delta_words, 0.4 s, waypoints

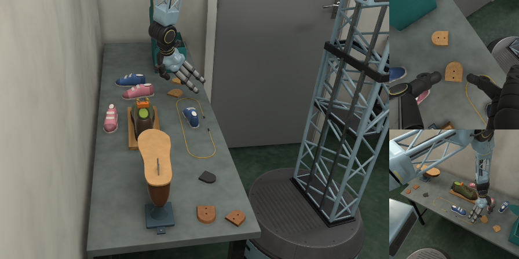R -59 743 1490, 16 91 38, 89 3 -46, 55, tips 0 -40 165, 30 123 159, 0 38 168, -30 121 160. Camera 818, 2 56 83, 100 -4 0

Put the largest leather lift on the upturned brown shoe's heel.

R down 27 away 1 tipnear 1 cw 2 tipright 1 open 3t500498501i500503498m500502500r500504496
